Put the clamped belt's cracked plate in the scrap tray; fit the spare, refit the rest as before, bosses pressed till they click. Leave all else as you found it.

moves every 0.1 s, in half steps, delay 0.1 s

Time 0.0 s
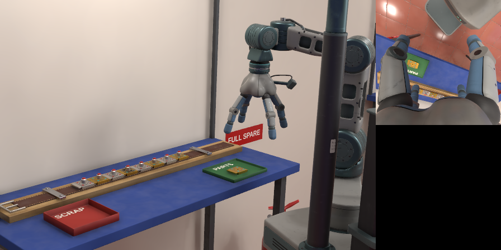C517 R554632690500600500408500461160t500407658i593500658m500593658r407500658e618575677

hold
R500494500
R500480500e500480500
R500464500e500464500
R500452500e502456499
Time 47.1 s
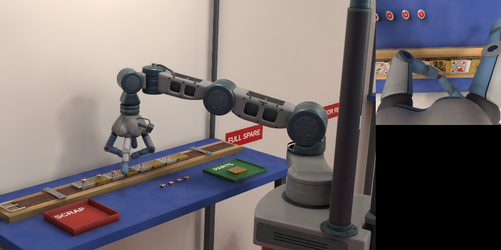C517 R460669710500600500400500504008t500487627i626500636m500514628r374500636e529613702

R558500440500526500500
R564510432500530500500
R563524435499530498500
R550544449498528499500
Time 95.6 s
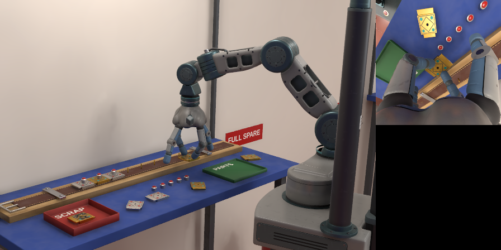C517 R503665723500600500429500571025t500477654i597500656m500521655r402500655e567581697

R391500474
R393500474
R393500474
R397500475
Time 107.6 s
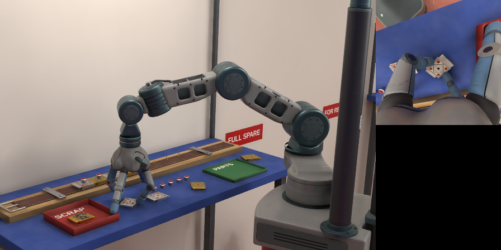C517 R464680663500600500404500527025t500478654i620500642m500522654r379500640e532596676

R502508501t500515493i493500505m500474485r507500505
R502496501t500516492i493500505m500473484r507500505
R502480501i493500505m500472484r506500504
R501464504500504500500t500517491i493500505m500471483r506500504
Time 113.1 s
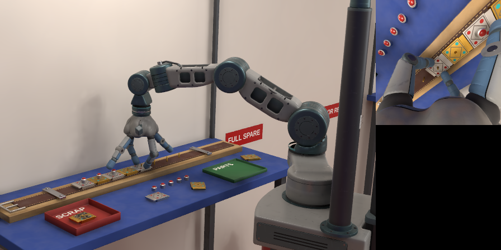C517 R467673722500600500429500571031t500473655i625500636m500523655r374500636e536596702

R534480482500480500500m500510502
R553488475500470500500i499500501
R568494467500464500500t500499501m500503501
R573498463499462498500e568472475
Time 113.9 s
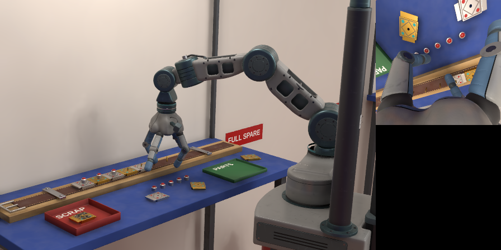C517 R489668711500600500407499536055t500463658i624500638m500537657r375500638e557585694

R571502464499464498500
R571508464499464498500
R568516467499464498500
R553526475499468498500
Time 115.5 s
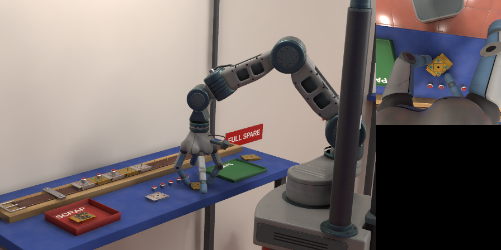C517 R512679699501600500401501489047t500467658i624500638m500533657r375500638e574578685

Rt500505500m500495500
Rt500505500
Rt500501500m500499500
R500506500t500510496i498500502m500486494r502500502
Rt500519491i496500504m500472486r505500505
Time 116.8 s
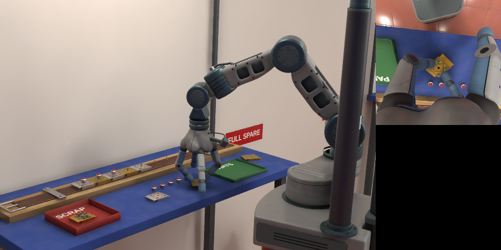C517 R512676700500600500400500492025t500478654i610500649m500522654r390500649e575577686

R462456534500534500500i492500504
R452466544500538500500i493500504r501500500
R447478548500538500500i494500503m500471482e458526528
R444488551500536500500r501500500
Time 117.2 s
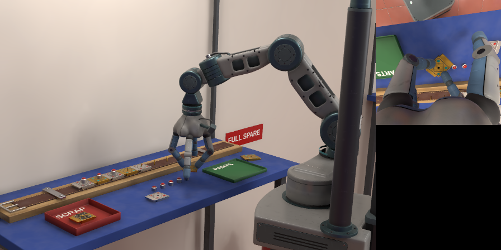C517 R505667706500600500401500516025t500478654i601500654m500522655r395500653e571577689

R444494551500536500500r504500502
R442498554500536500500r505500503
R444500551501536502500
R444500551502536501500
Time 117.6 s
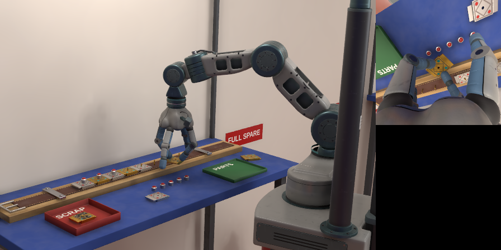C517 R493665717501600499409501542025t500478654i598500656m500522655r398500654e560584697

R446500551502536501500
R450504545500532500500
R459504538500526500500e459532524
R470506527502518501500
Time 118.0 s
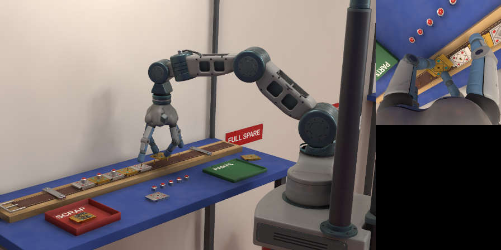C517 R482665728501600499423501564025t500478654i597500656m500522655r400500655e549589703

R482510516502512501500
R491510507
R497510505
hold
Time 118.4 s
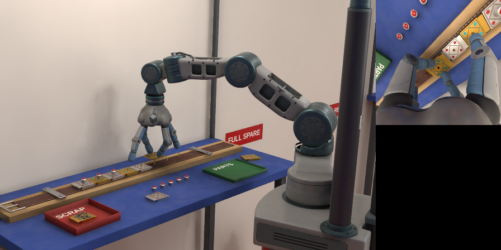C517 R477667732500600500430500571025t500478654i597500656m500522655r400500655e544593706

hold
hold
Rt500517492i513500492r492500495
Ri515500492r488500493
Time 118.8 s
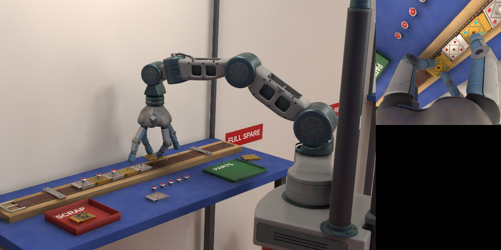C517 R477668732500600500429500571025t500478654i598500656m500522655r400500655e544593706

Ri514500491r488500492
Ri514500490m500472482r489500492
Ri511500491r491500493
Ri512500490r489500491
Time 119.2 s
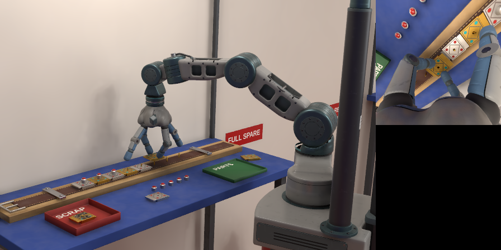C517 R477668732500600500429500571025t500477655i616500644m500521655r386500646e544593706

Rr489500491
hold
hold
R500504500
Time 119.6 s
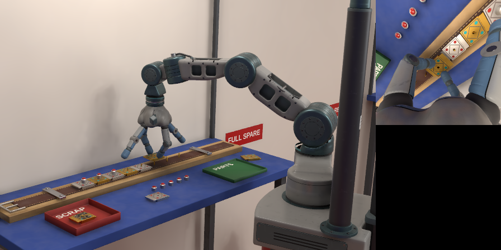C517 R477668732500600500429500571025t500477655i625500636m500521655r374500637e544593706

R500508500
R500510500
R500512500
R500514500
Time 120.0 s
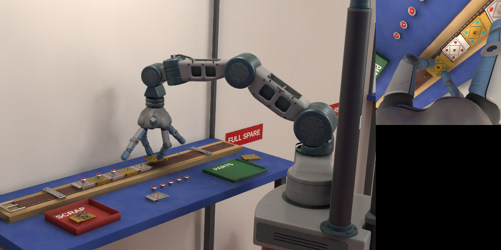C517 R477669732500600500429500571025t500477655i626500636m500521655r374500636e544594706

R500516500
R500514500
R500512500
R500508500
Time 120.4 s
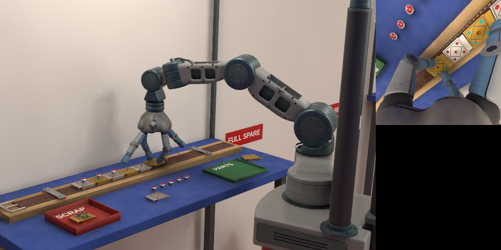C517 R477672732500600500429500571025t500477655i626500636m500521655r374500636e544595706

R499506498
hold
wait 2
R500502500t500509496m500485492r499500499
Rt500500501m500501500r500500499
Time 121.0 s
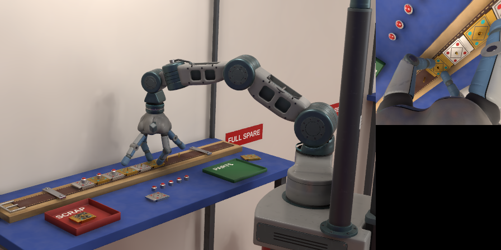C517 R477674732500600500429500571025t500477655i626500636m500521655r374500636e543595706

Rt500498500m500502500r500500501
R500500500t500495500m500504500
R498488501t500488501i500500501m500511501
R499474498t500485502i499500501m500513502r501500501
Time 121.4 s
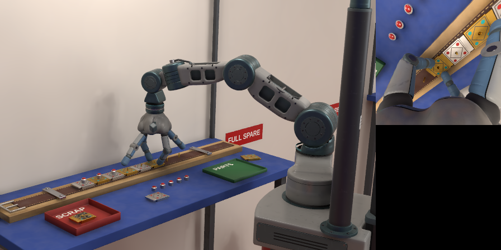C517 R477673732500600500429500571030t500474655i626500636m500524655r374500636e543595706

R502470485t500490502r502500501
R505478465t500496501i499500501m500506502
R508488438r501500501
R508496417m500502501
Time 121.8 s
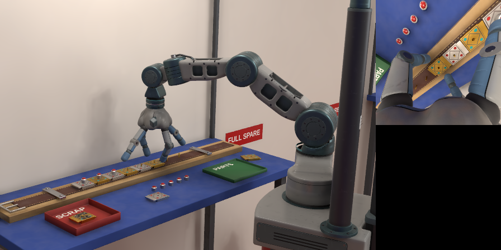C517 R478668727500600500429500571054t500462657i625500637m500536657r376500637e545592704

R510498404i499500501
R509500400m500501500e520490453
R511500397
R511500397
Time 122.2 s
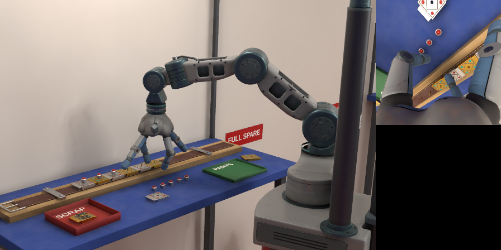C517 R480668707500600501429499571055t500463657i624500638m500537657r376500638e549588695

R511502397
R511504399
R510512410
R508520423
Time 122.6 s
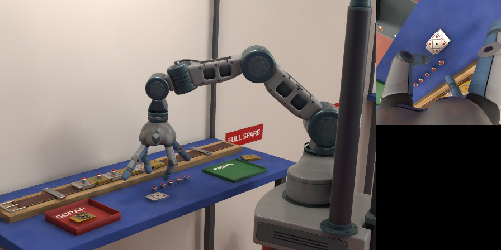C517 R482669685500600501429499571056t500463657i624500638m500537657r376500638e552585685

R504528447
R502528470
R501524489
R501518496
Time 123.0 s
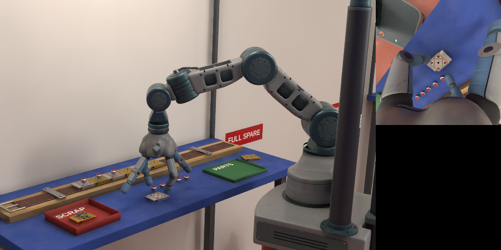C517 R483674675500600501429500571056t500463657i624500638m500537657r376500638e551585680

R499512498
R500508500e502510499
hold
hold
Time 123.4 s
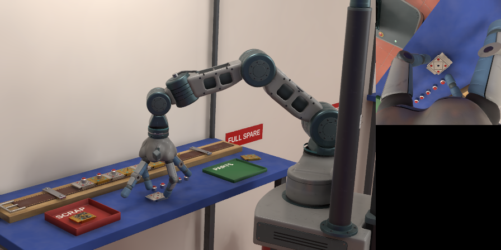C517 R483677675500600500429500571056t500463657i624500638m500537657r376500638e551587680

R500500500
hold
hold
hold
R501510502t500504500m500495500
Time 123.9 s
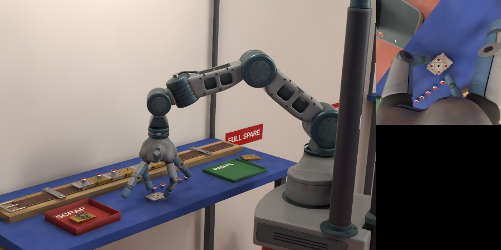C517 R483677675500600500429500571056t500463657i624500638m500537657r376500638e551587680

R501520502498500499500
R500520500t500504500m500495500
R498514501t500504500m500495500
R499508498t500504500m500495500
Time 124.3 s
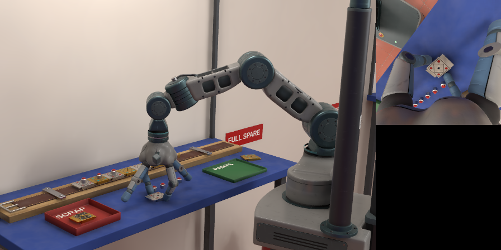C517 R483680675501600499429501571046t500467657i624500638m500532657r376500638e550588680

R502506499500500500500t500504500
Rt500504500m500495500
Rt500499500m500499500
Rt500508496i497500503m500485494r503500503
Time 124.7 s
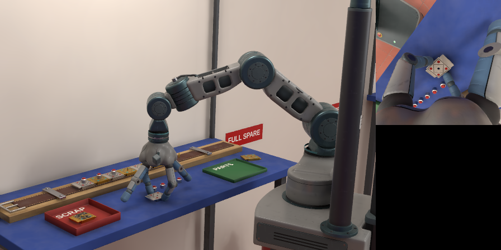C517 R483680675500600500430500571041t500471658i624500638m500531658r376500638e550588680

Rt500518492i493500506m500471486r507500506
Rt500525487m500463478
R502502499t500521490i493500505m500467482r507500505
R502494499t500512494i493500505m500478488r507500505
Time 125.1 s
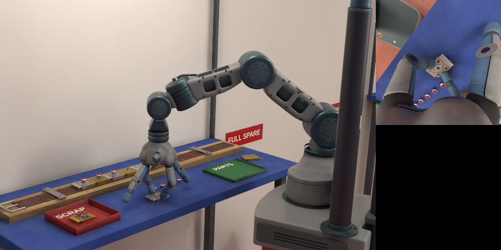C517 R483680675500600500429500571025t500478654i618500643m500522654r382500643e550588680

R502480499500500500500t500513494i493500505m500477487r507500505
R501462504t500514493i493500505m500476486r507500505
R502450516t500515493i493500505m500475486r507500505
R502448545t500516492i493500504m500474485r507500504
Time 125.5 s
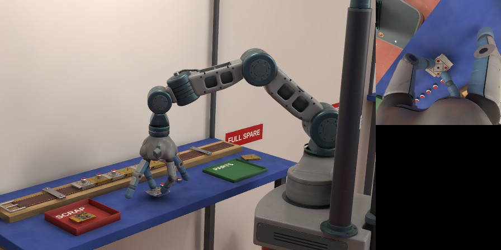C517 R483674676500600500429500571025t500478654i610500649m500522654r390500649e551586680

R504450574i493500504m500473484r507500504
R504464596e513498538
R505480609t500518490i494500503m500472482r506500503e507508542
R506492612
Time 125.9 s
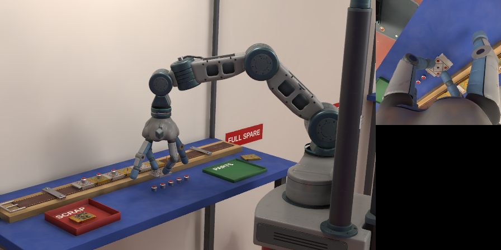C517 R484666692500600499429500571025t500477654i603500653m500521654r397500653e554584686

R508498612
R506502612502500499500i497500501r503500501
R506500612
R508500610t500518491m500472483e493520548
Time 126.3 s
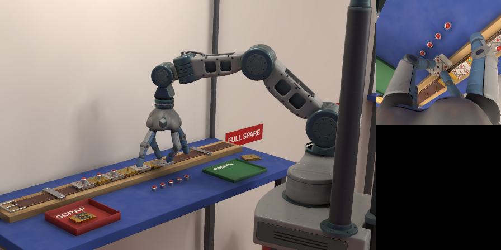C517 R486665716500600500429500571001t500488649i598500655m500508647r402500655e554586696

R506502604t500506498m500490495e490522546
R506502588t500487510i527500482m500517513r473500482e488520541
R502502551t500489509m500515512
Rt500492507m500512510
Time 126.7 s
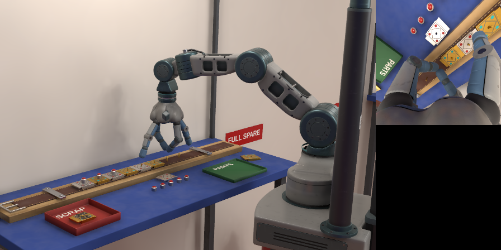C517 R487665736500600499429501571006t500484654i610500649m500509651r390500648e552590706

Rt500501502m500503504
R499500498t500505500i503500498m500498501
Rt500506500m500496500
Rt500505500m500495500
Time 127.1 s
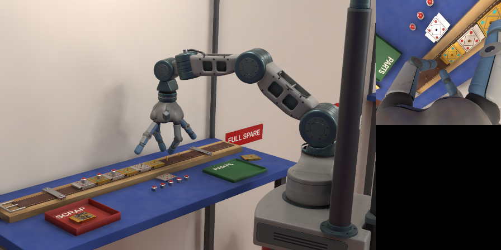C517 R487665737500600500429500571013t500483658i624500638m500516657r376500638e552590707

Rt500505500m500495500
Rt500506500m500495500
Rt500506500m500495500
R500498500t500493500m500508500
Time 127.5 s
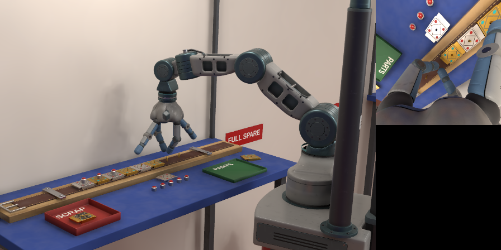C517 R487665737500600500429500571001t500490658i624500638m500510657r376500638e552590707

R504490499501502498500t500479500m500521500
R512484497505506495500t500474500m500527500
R531486491507510490500t500480500
R550490486511512487500
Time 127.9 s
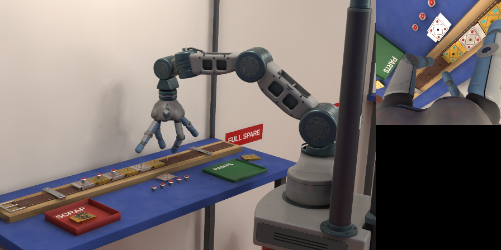C517 R489663737503600502431500573042t500469658i624500638m500530658r376500638e552589706

R572496482515518481500
R583502479518520476500
R585510478518520476500
R576520483516520477500
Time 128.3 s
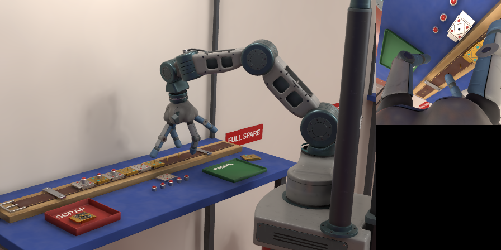C517 R504663733517598511441501581056t500462658i624500638m500537658r376500638e555582698

R553528489514516482500
R527534492509512487500
R512530497504506493500
R504524499
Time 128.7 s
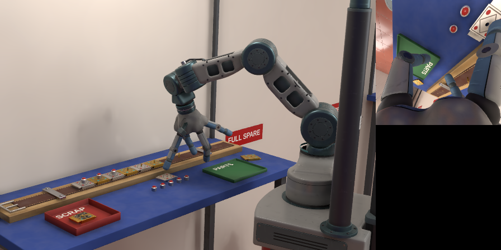C517 R514669731529594517450500587056t500462658i624500638m500537658r376500638e555581695

R500516500
R500510500
R500508500
R500510500
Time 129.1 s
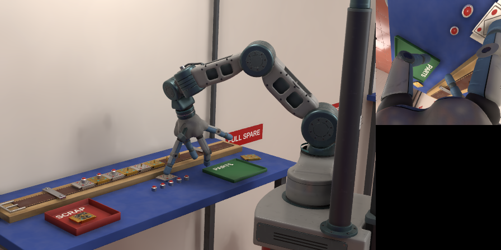C517 R515672731529594517450500587056t500462658i624500638m500537658r376500638e553583695

R500510500
R500508500
R503504503i501500499
R508504508
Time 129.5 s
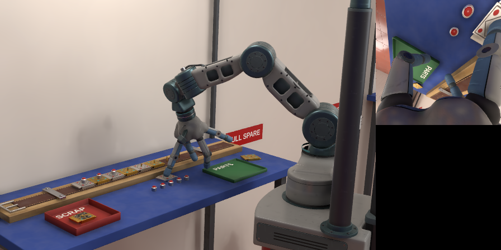C517 R515673731529594517450500587056t500462658i625500638m500537658r376500638e554583695

R514502513i501500499
R519502515e507506504
R524502520i499500501
R527500524
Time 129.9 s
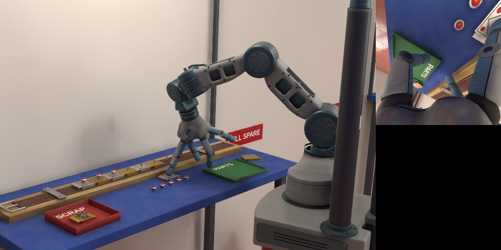C517 R518674734529594516450500587056t500462658i627500635m500537658r376500638e556584696

R530500525i498500502
R530502525i497500502
R529502523i497500503
R528500525i495500504
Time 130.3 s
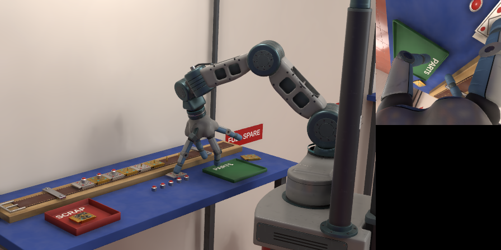C517 R524674739529594517450500587056t500462658i627500635m500537658r376500638e559583698

R528500525
R527502522i495500505
R524502518i497500503
R517502516i496500503
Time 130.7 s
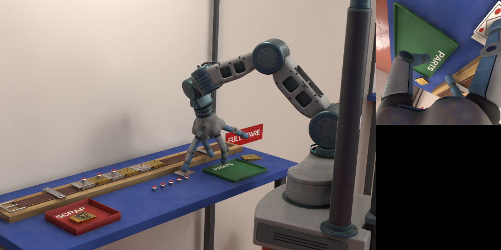C517 R529674744529594516450500587056t500462658i625500637m500537658r376500638e563582699

R511502511i495500504
R508502506i495500504
R505502503i494500505
hold
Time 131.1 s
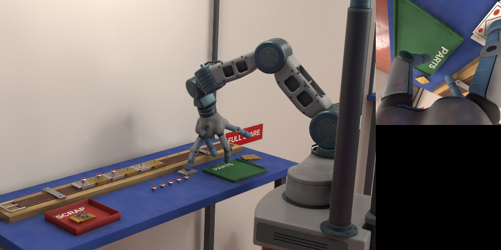C517 R532674746528595516450500587056t500462658i624500638m500537658r376500638e565581700

Ri494500505
hold
R502502499
R505502496
R510502491
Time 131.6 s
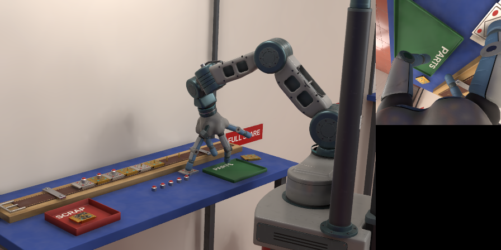C517 R532673746528595516450500587056t500462658i623500639m500537658r376500638e565581700

R514502484
R519502478i496500504
R524502475i496500504
R525502472
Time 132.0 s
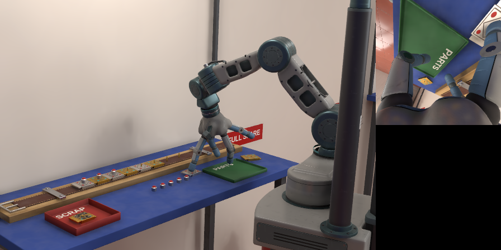C517 R534673743528595516451500587056t500462658i622500640m500537658r376500638e568580699

R527504470i498500502
R526504468i499500501e521496478
R529504469i500500501
R527502472i499500501
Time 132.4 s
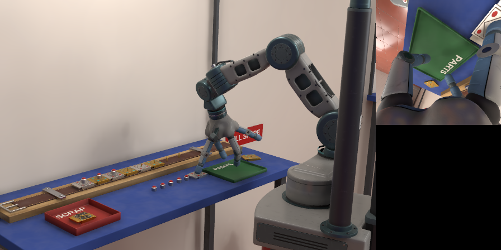C517 R540673738528595517451499587056t500462658i623500639m500537658r376500638e574577695

R522502475i499500501
R517502481i499500500
R513502486
R507502490i498500502
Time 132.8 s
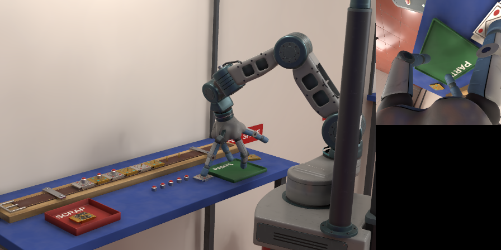C517 R545673733528595517451499587056t500462658i624500638m500537658r376500638e578576691

Ri497500503
R501502498
Ri498500502
hold
R500500500
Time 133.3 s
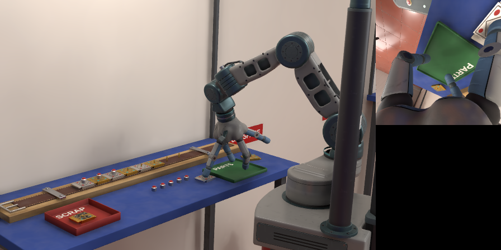C517 R546674732528594516451500587056t500462658i624500638m500537658r376500638e579575690

R500490500
R497480497i499500501
R485476492499494502500i499500501
R470480483494488508500i500500499
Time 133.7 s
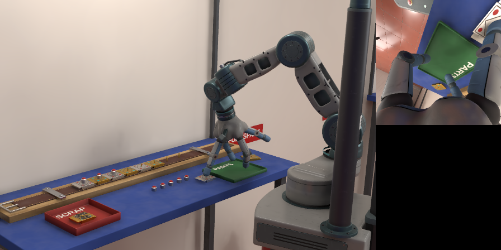C517 R546671731529594517450500587056t500462658i623500639m500537658r376500638e579574690

R451488474489482513500i501500499
R438496465486480516500
R431500461485478519500
R431504461483478519500
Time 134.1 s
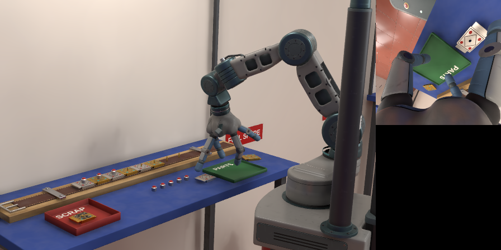C517 R536669726519597513441501580056t500462658i624500638m500537658r376500638e580573689

R436512464485478519500e495514504
R444520470486480518500
R463524479487484514500
R478526489491490511500
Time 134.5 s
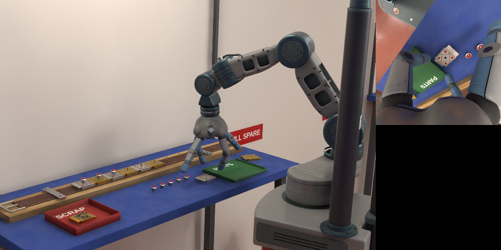C517 R522671718505600505429501570056t500462658i624500638m500537658r376500638e579575690

R491524496494494508500
R498518499
R500512500
R500508500
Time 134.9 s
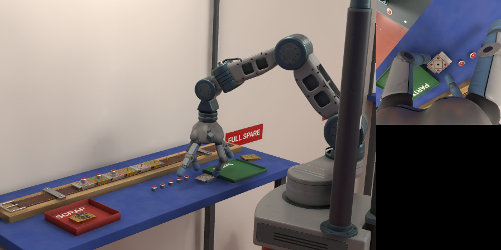C517 R519676717500600500425500566056t500462658i624500638m500537658r376500638e578577692

R500504500
hold
hold
hold
